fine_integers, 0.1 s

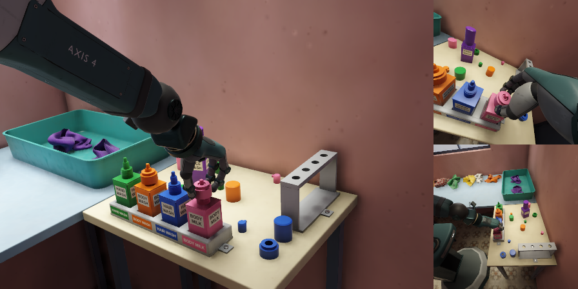R 511 81 922, 5 24 -97, 98 -19 1, 30, tips 14 24 124, 24 68 126, 6 70 125. Base. Camera 8 -395 1269, 71 61 -35, 63 -78 -7
51059,8088,92156,-22925,-19019,-2873,2953,1411,2443,12415,2356,6821,12553,611,6973,12468,0,0,0

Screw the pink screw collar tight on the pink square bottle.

50895,7878,91940,-24023,-14192,-6791,1453,1692,3737,12115,2268,6324,12439,573,6291,12307,10,1,-1
